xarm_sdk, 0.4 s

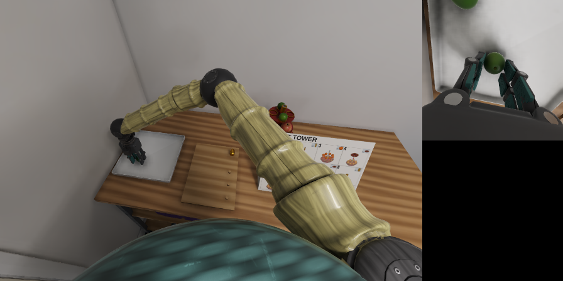R 737 244 38, 0 0 -100, -37 -93 0, 38. Base. Head -13 50. Camera 126 -17 822, 63 -14 -76, -22 -98 0
arm.set_servo_cartesian([737.0, 243.5, 37.6, 179.8, 0.0, -21.9])
arm.set_gripper_position(290)
base.move(0.0, 0.0, 0.0)
head.move(-12.6, 49.7)

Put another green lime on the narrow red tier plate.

arm.set_servo_cartesian([737.1, 230.6, 86.9, 179.9, -0.1, -23.4])
arm.set_gripper_position(261)
